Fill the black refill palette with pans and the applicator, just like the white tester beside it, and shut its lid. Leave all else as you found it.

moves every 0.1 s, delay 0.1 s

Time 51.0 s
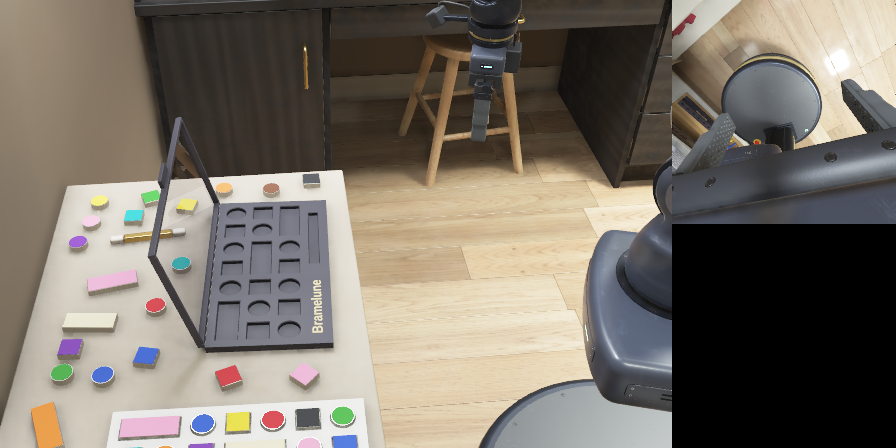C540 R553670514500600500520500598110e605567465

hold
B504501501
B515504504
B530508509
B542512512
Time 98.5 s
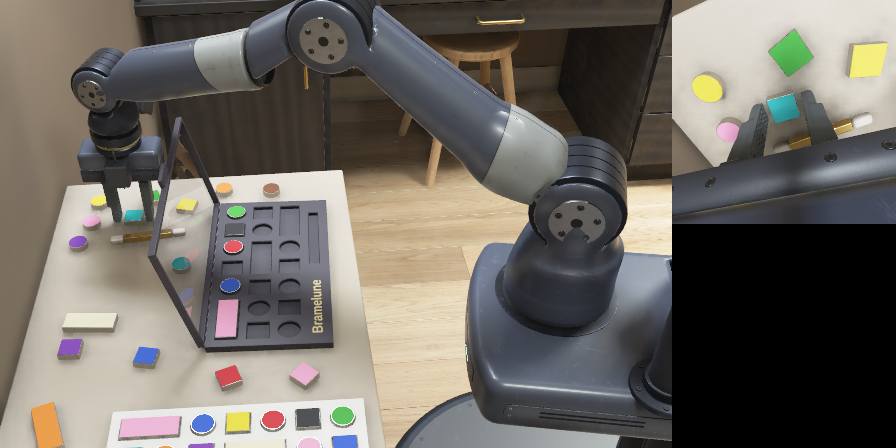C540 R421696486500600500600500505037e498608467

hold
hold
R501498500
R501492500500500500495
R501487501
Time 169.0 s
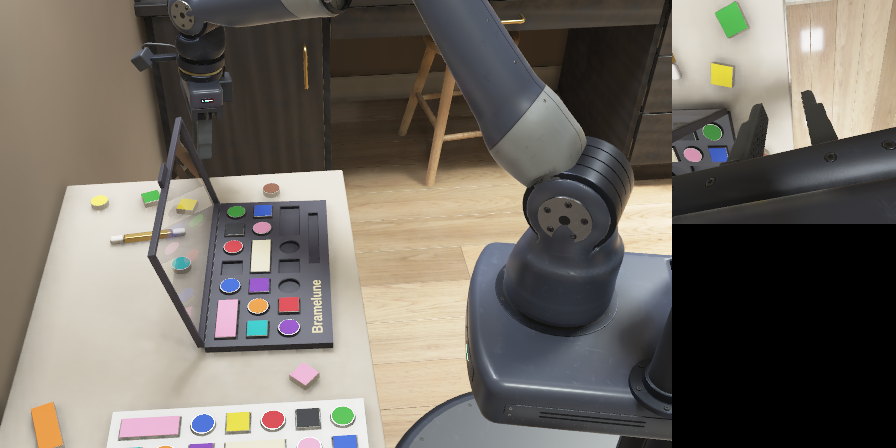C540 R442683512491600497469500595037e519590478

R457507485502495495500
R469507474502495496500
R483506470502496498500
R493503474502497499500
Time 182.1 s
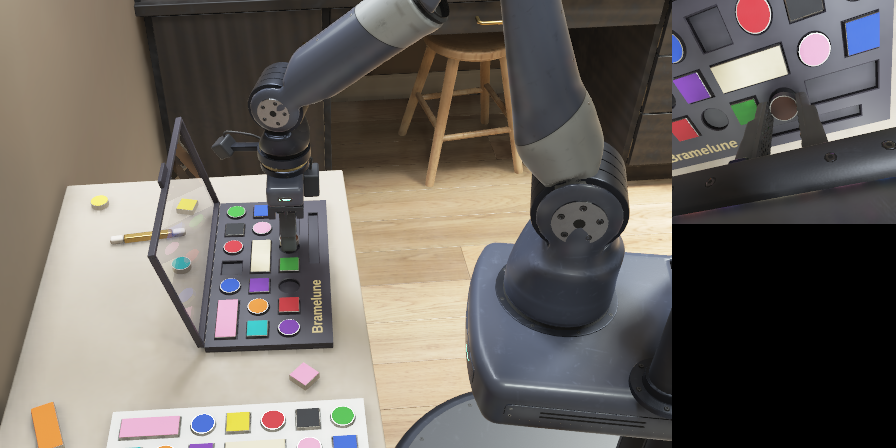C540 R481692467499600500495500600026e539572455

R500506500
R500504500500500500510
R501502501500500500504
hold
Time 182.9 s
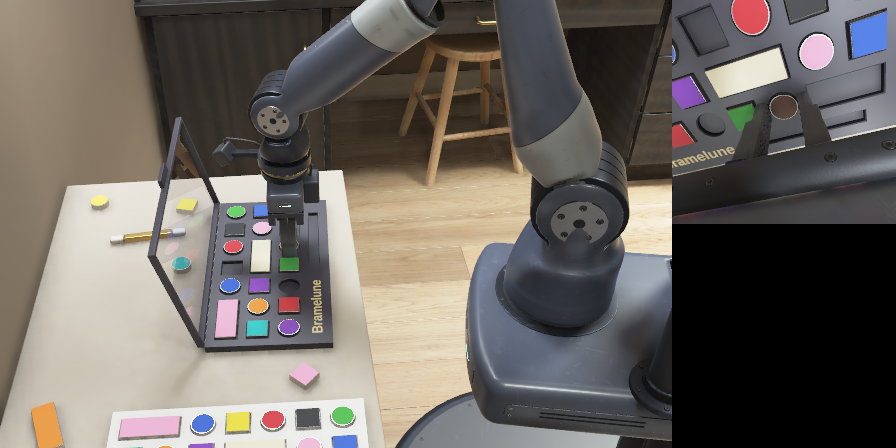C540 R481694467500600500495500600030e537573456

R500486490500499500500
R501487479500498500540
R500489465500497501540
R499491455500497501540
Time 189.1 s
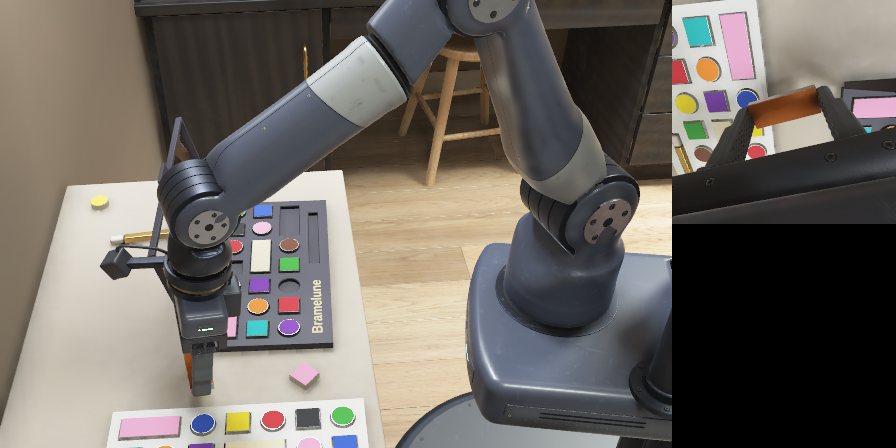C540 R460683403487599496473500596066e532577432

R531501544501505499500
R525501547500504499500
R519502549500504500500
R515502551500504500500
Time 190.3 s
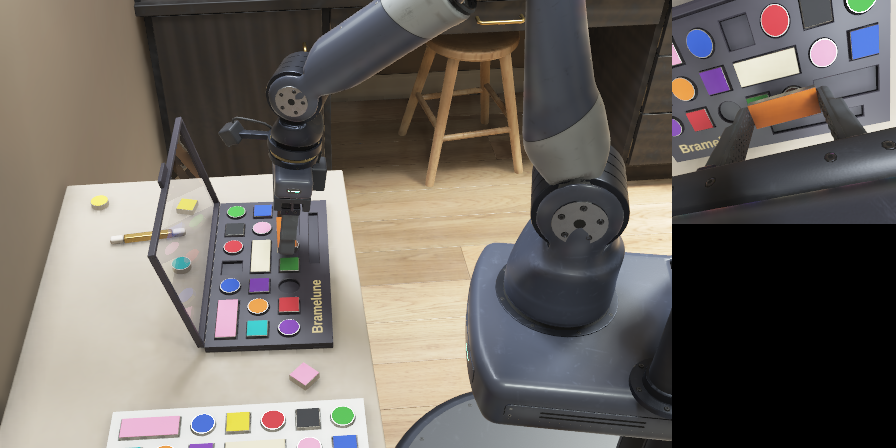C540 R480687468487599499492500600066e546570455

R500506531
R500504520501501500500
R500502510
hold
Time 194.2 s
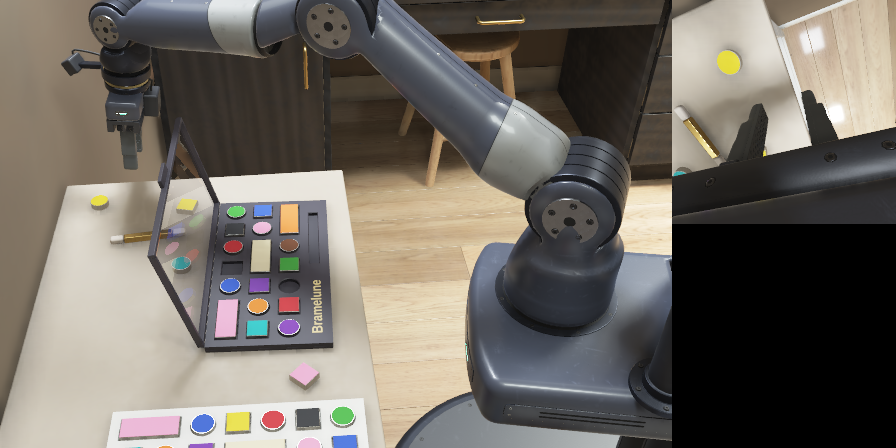C540 R416685507490599500495500600037e501609477

R476504474500500502500
R487504477
R496504484500500502500
R500502492
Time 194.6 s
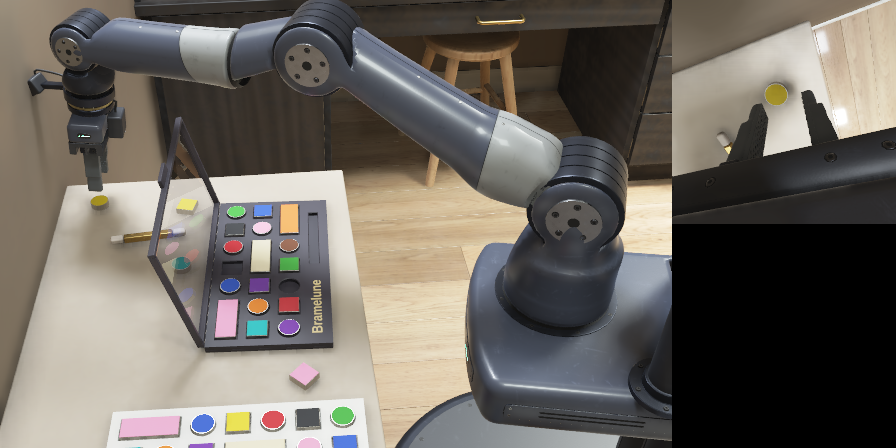C540 R407687496488599500495499600037e494619473

hold
hold
R501499500
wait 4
R500507500
R499514499
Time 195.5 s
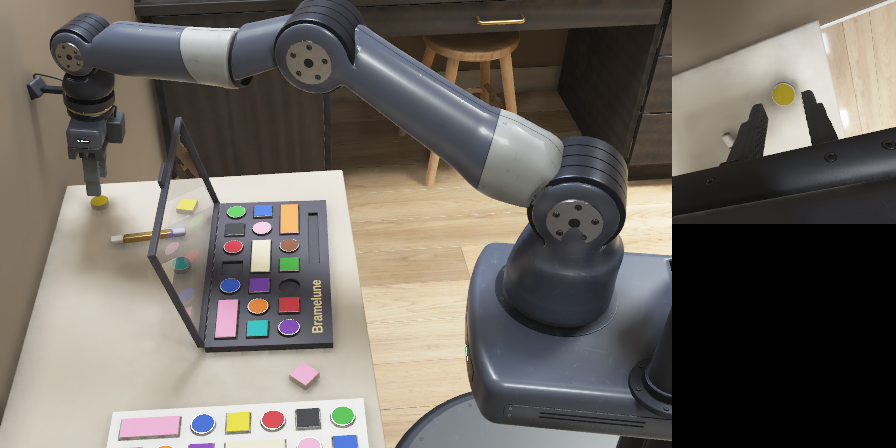C540 R406687495487599500495499600037e494617472

R499517499
R499514500
R499510500
R500505500
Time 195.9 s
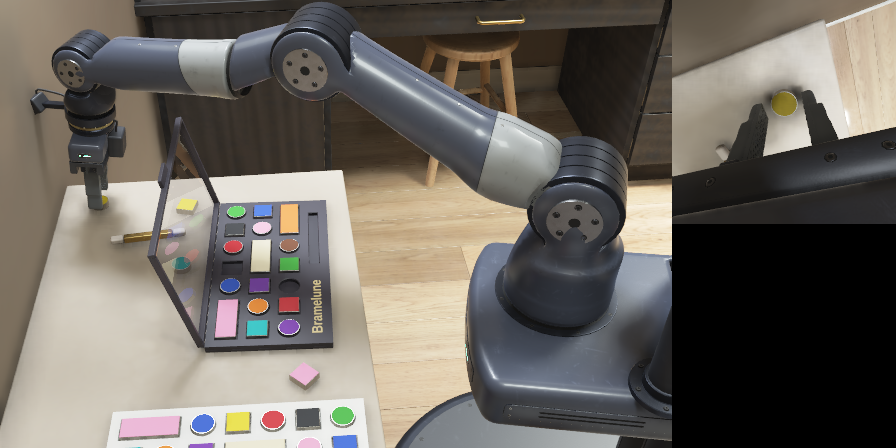C540 R406694495488599500495499600037e493620472

R501501500
R501500500
hold
R500499500500500500485
hold
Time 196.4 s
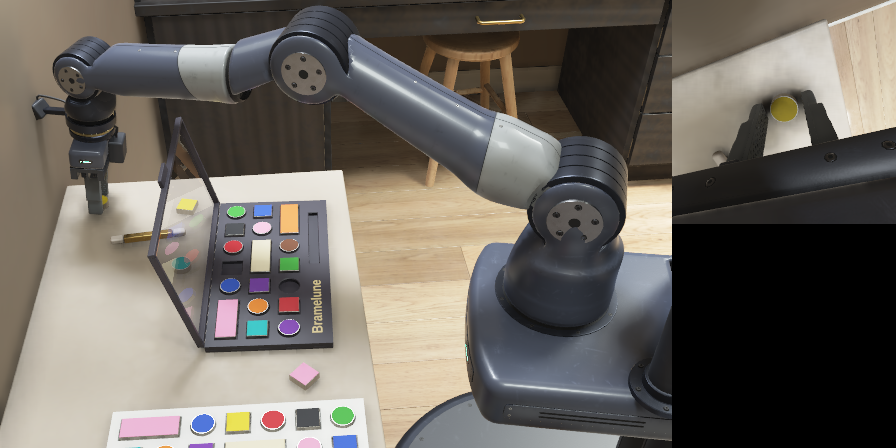C540 R405696495487599500495499600037e493621472

R501499500
hold
R502496500
R502490500500500500495
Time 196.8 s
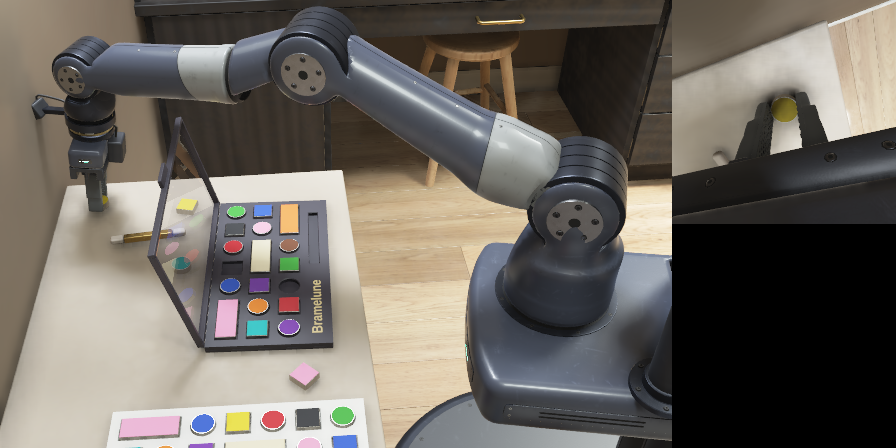C540 R405696495488599500495499600026e493621472

R503482498
R504477495
R508470491500500499500
R513461487
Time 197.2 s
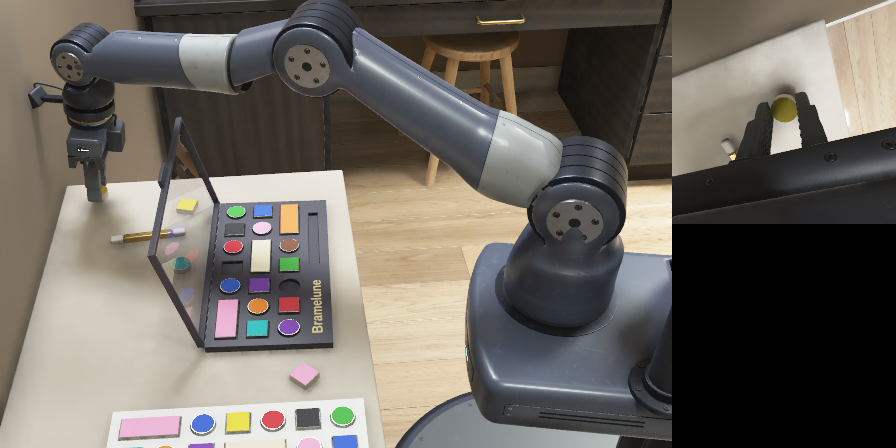C540 R406689494487599500495499600026e494617471

R519456484500501499500
R523456483
R526459483
R528461483
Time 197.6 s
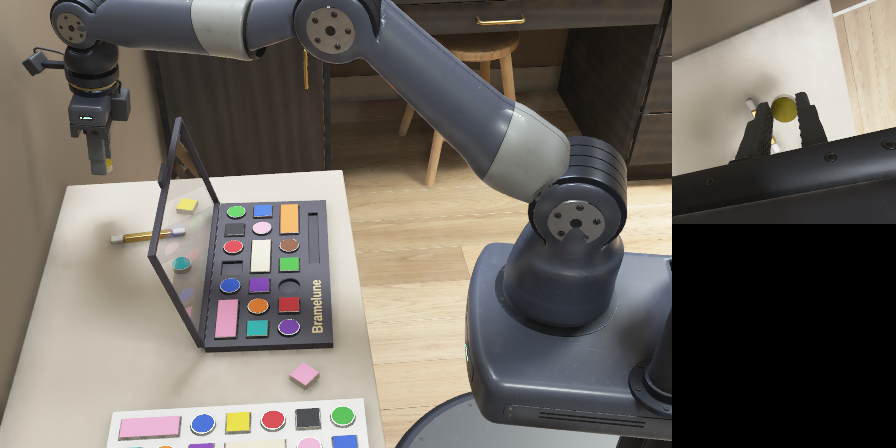C540 R414671487489599500496499600026e502603467

R531463483
R534466483
R538471481
R541475479
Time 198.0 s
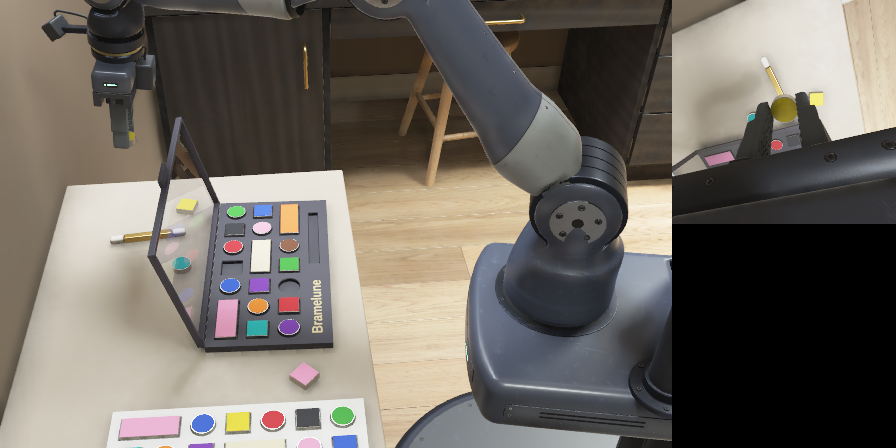C540 R427656480489599500496499600026e516587461

R542484478500500501500
R544493478
R544505477
R541516477
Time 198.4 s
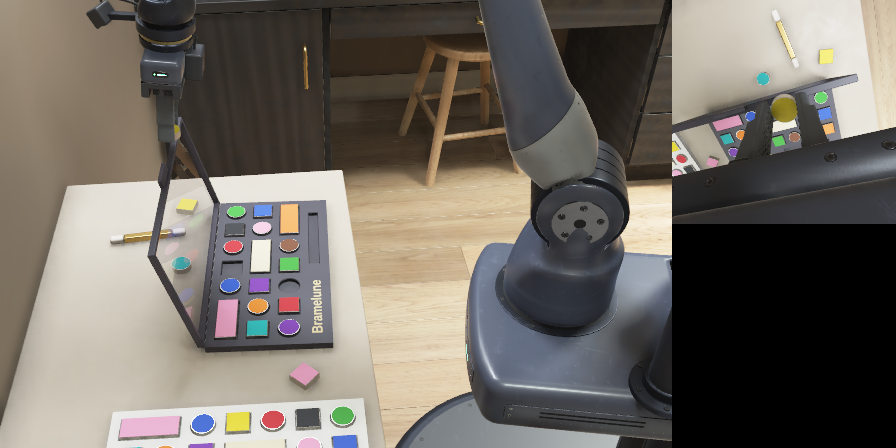C540 R445648470487599500496499600026e535574455

R537525479
R533531480
R531536481
R528538482
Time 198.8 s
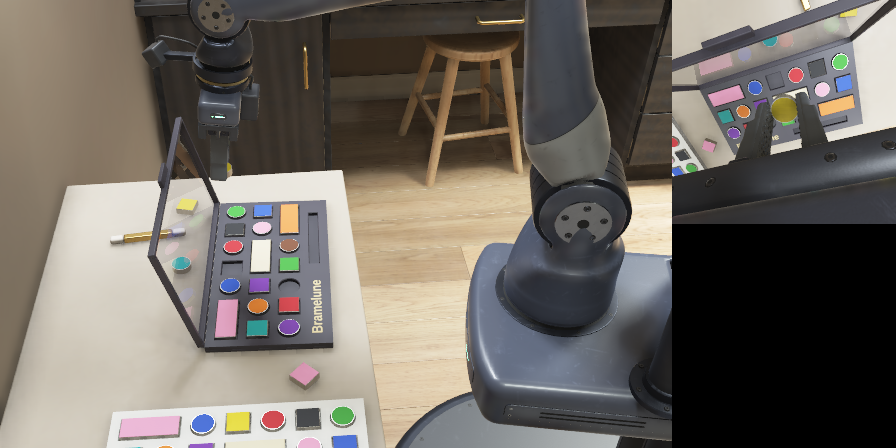C540 R462659461487599500496499600026e547569451

R527540483499499500500
R525540483
R523538484
R520533486
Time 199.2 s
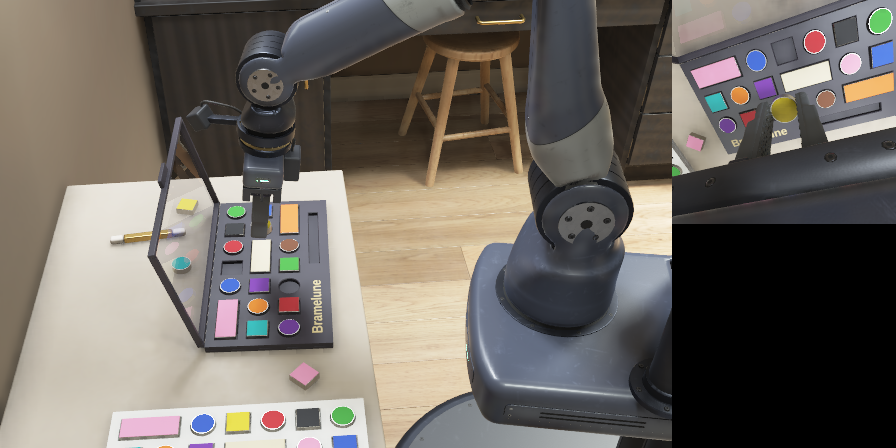C540 R474677453487599500495500600026e549569450

R517527489
R512520492
R507511495
R503504498
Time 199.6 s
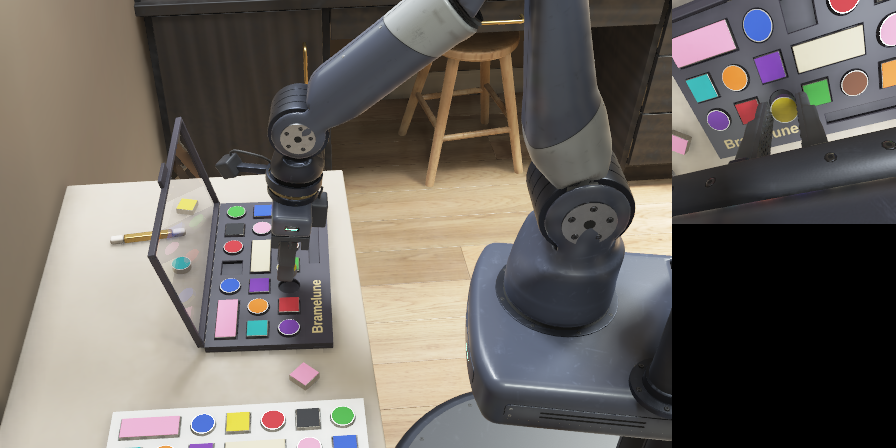C540 R481689448487599500495500600026e546569448

hold
hold
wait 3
R499500501
hold
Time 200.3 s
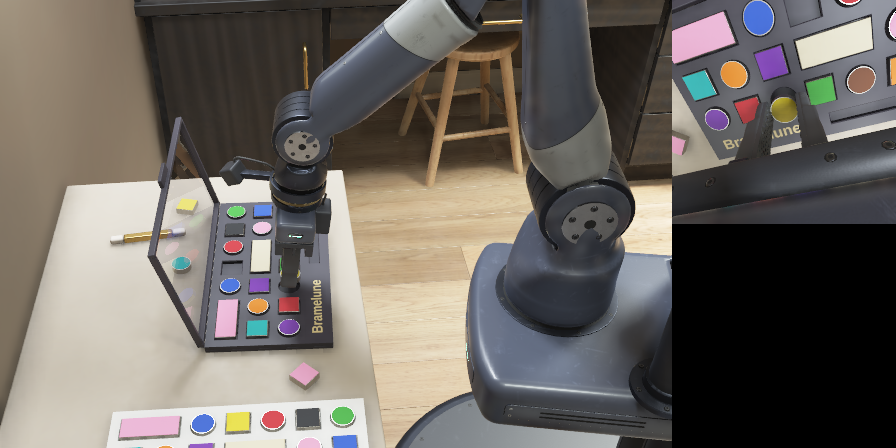C540 R482690447488599499495500600026e546570448

hold
hold
R500503500
R500506500
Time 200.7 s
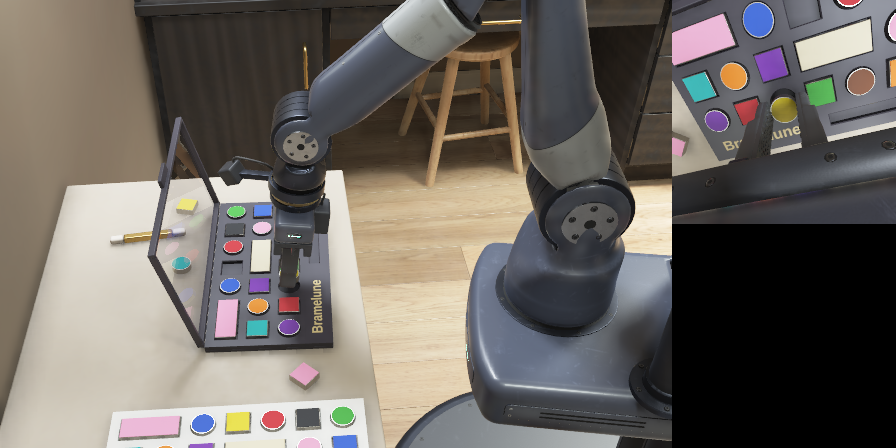C540 R481690447487599499495500600026e545570448

R500507500
R500506500
R500505500
R501504500500500500510
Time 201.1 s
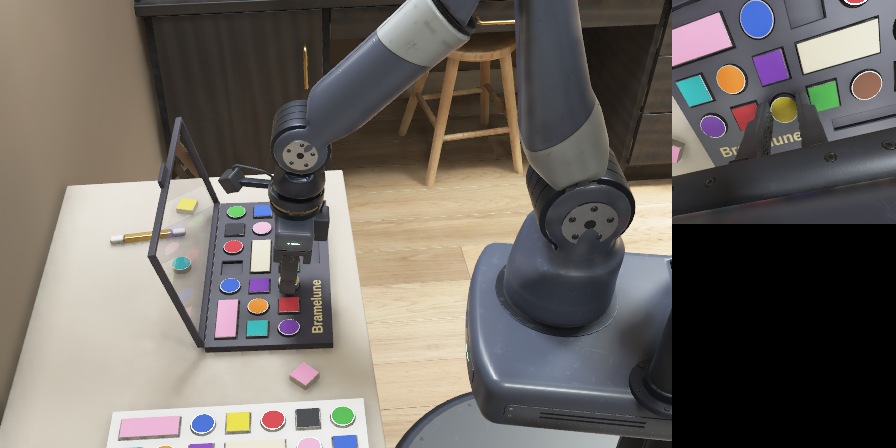C540 R481693447488599499495500600026e543571448

R501502501500500500504
hold
R500500500
R500499500
R500494500
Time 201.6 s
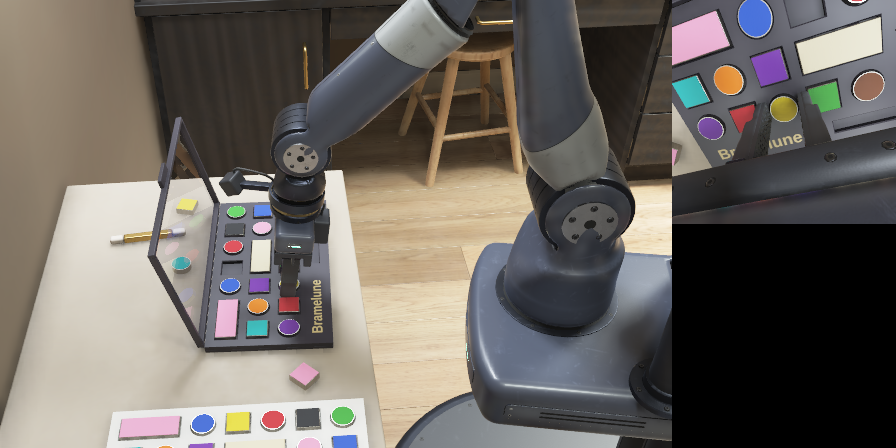C540 R481694447488599499495500600030e542571448

R500486501
R500478501
R499471501500500501526
R498461501
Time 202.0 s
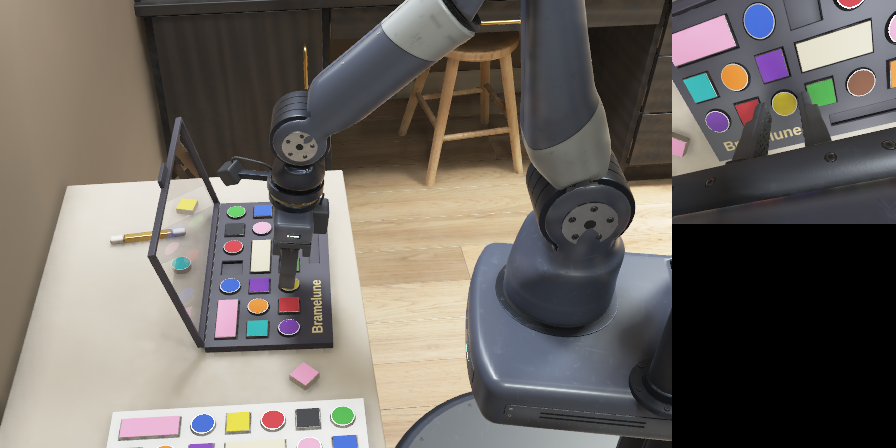C540 R481689447488599499495500600030e546569448

R496453501
R494450502500500501500
R491451503
R487452503500500501500
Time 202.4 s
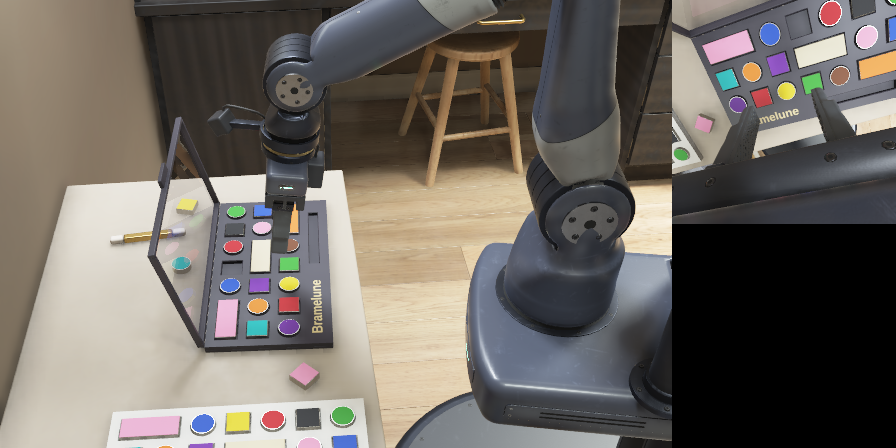C540 R479669448486599500495500600056e559566448

R483453504500500501500
R477456506500500502500
R470463508500500502500
R461476510500500502500
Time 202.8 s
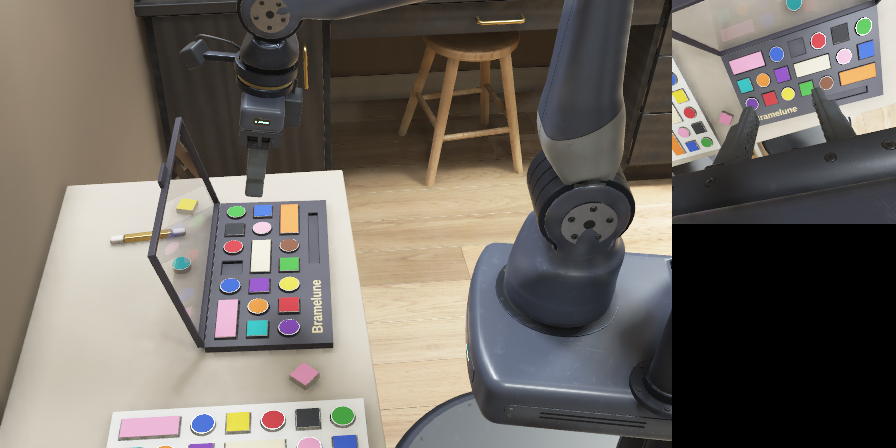C540 R471648449484599500495500600056e562566448

R455490512500500503500
R457504511500500504500
R465512509
R475513507500500503500
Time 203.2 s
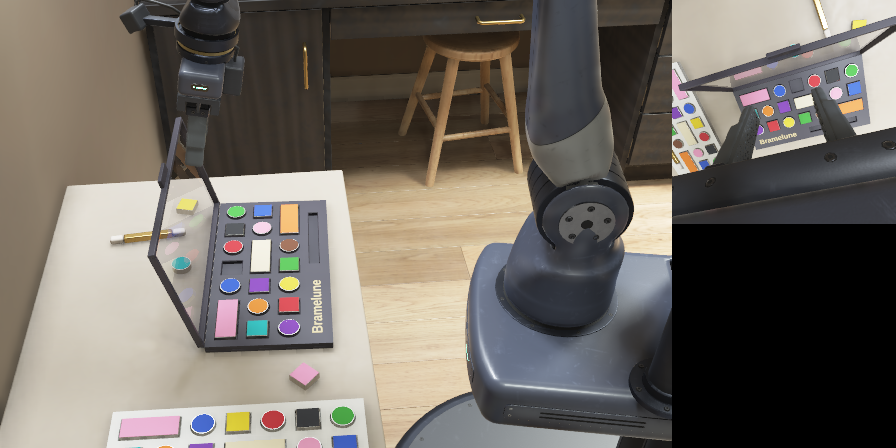C540 R453643454480598499495500600056e548569450

R485511504
R494506502500500502500
hold
R501499501
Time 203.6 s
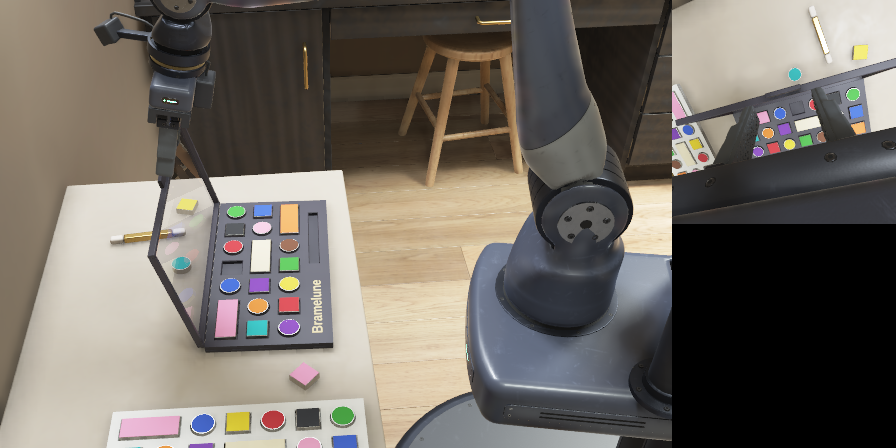C540 R446648455478597499495499600056e541571450

hold
R500500500500500500496
R499506500
R499512500
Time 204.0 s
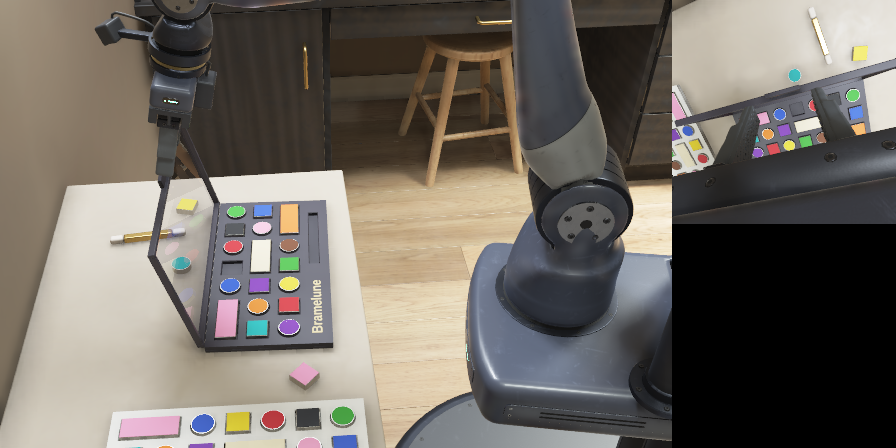C540 R445648455477597499495499600052e541571451

R498514500
R498513500
R499509500
R500505500
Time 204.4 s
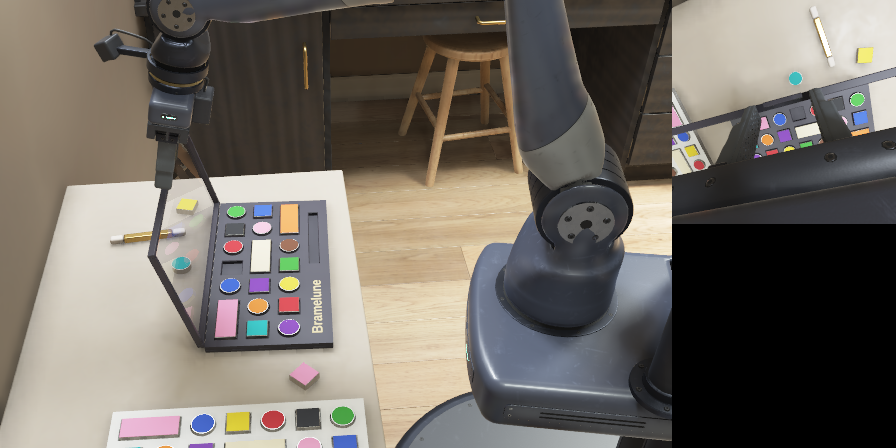C540 R444653455477597499495499600052e539572451

hold
hold
R500499501500500500485
hold
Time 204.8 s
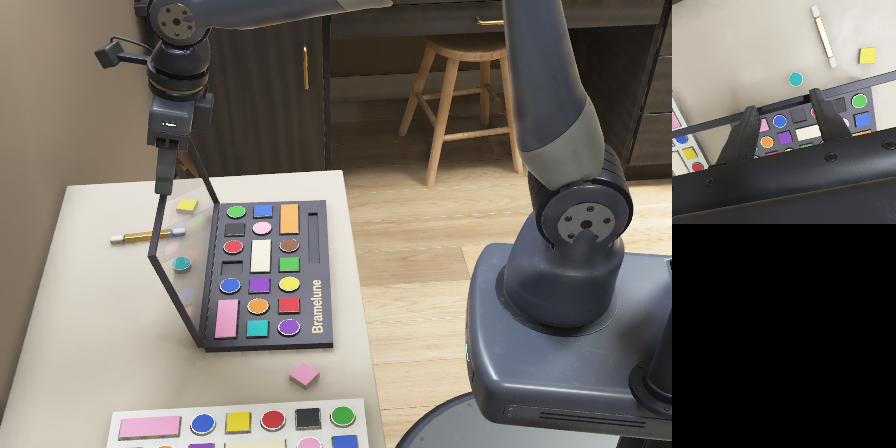C540 R444655455477597499495499600052e538572451

hold
hold
R502500500
R505499501500500500495
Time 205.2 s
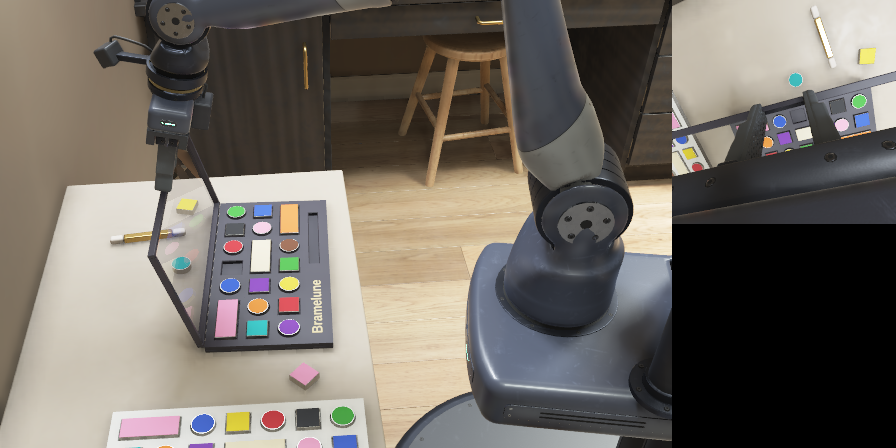C540 R444655455477597499495499600040e538573451

R510498501
R517497501
R522496501
R526497501500500500500
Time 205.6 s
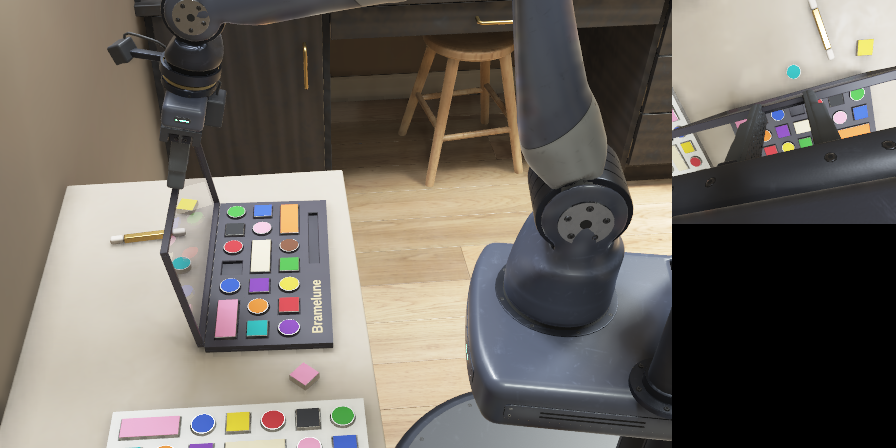C540 R449654456477597499495499600040e542571451

R528498501
R525500501
R520501501
R514501501
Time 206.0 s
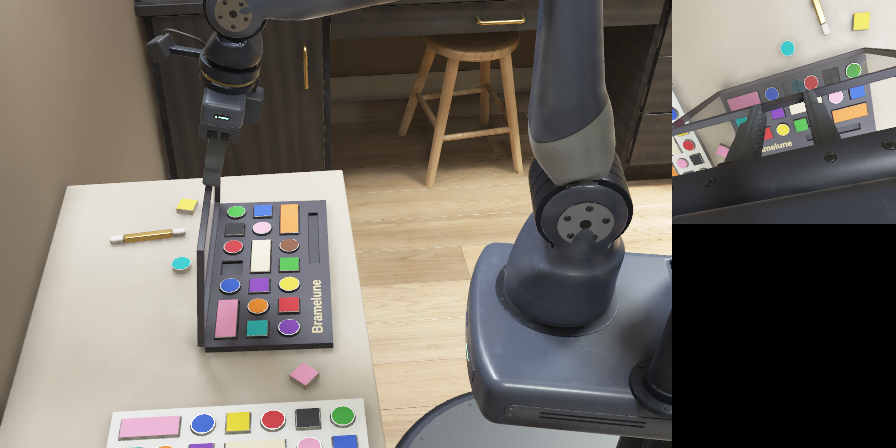C540 R460653456477597499495500600040e552568450

R509501501500500500510
R505500501500500500508
hold
hold
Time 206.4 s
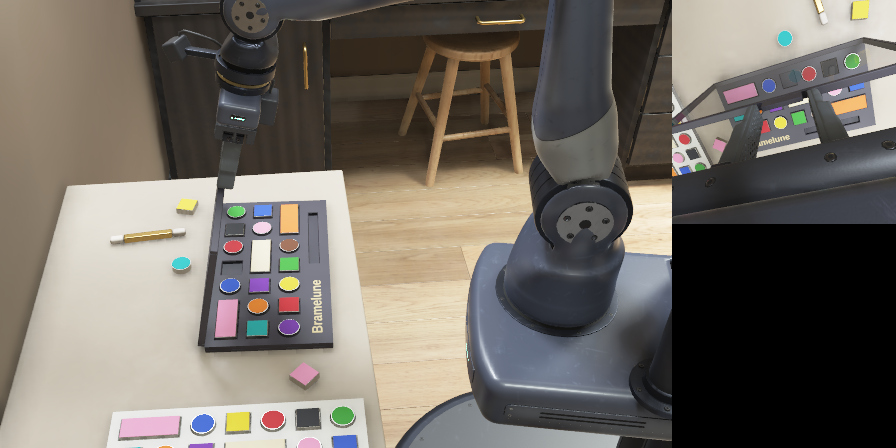C540 R463654456476597499495500600048e556567450

R501498500
R502493500
R503486500
R504483501
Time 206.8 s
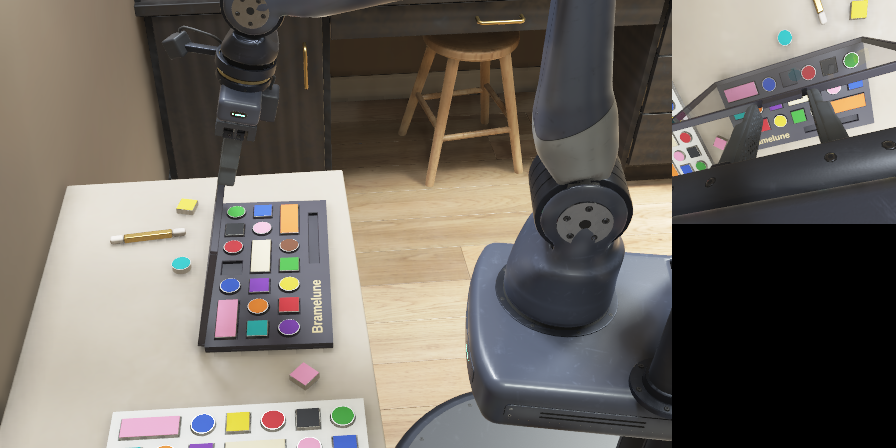C540 R464652456477597499495500600048e556567450

R504484501
R503490500
R501497500
hold
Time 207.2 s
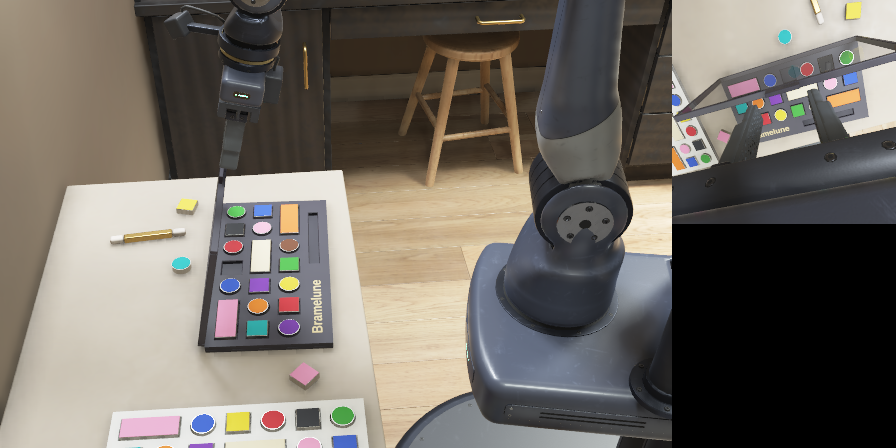C540 R465646456477597499495500600048e560566450

hold
R498498502500503500489
R495497504500507500500
R492497507500511501500
R488498509500514501500
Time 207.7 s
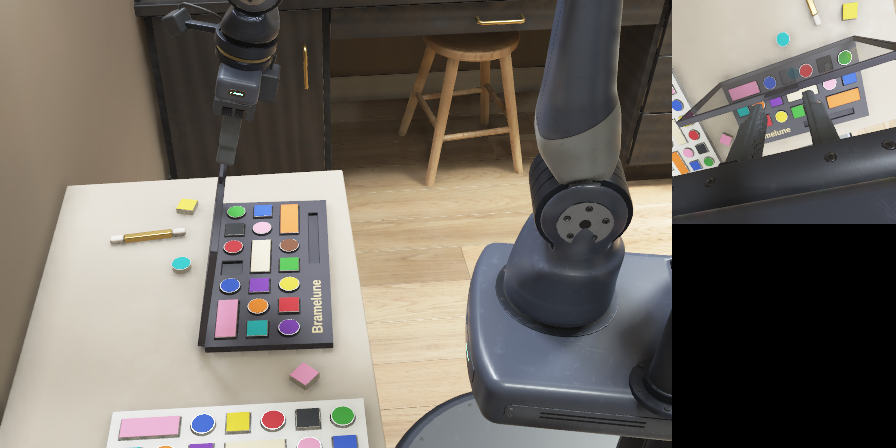C540 R464646457477597500500500600037e559566450

R486499509500516501500
R485501509500518502500
R484502510501518502500
R485504509501518501500
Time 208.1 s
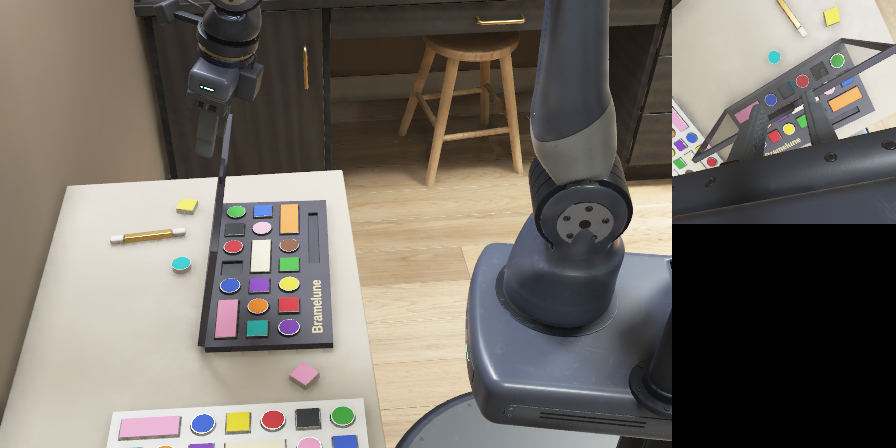C540 R458646461475597506524500597037e554567450

R486506509501518501500
R487507509501518502500
R488508509501518502500
R489508509501517502500
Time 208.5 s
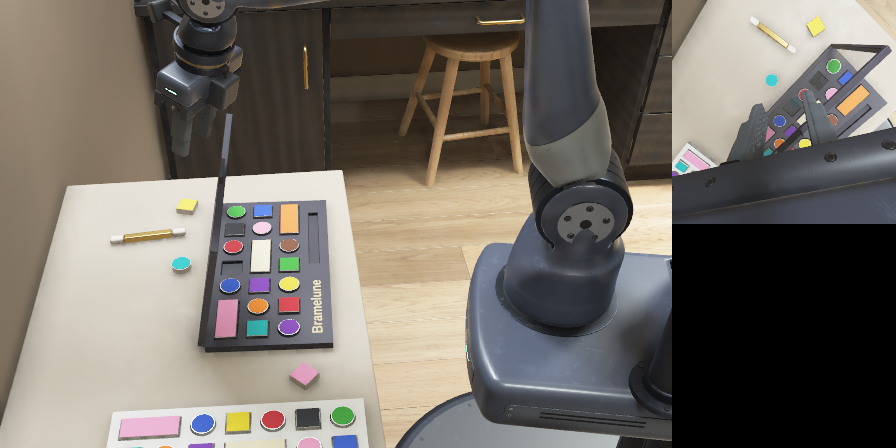C540 R451648465477596514550500587037e546569450

R490509509501517502500
R490510509501518501500
R491511509501518501500
R492512509501518501500
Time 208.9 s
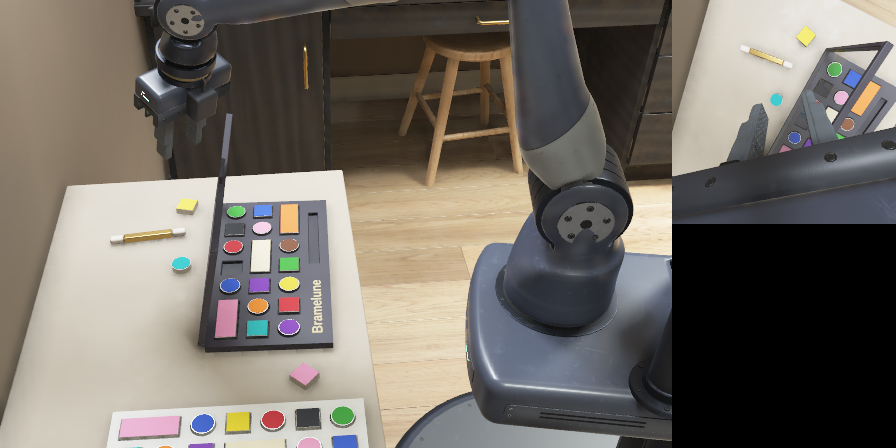C540 R446652468479596521571500570037e539572451

R494513509501518501500
R494514509501517501500
R494515510502517501500
R495516511502518501500
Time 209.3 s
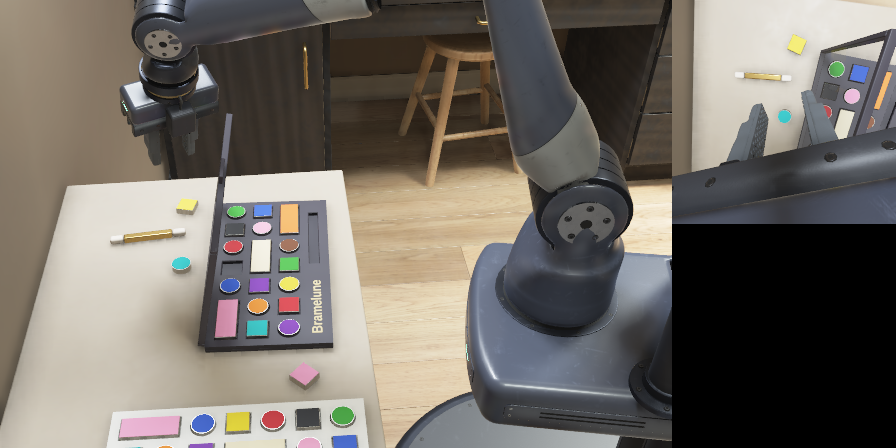C540 R442658472485595528588500548037e531576451

R496518511501518501500
R497519511501518501500
R497520511502517500500
R498522512502517500500
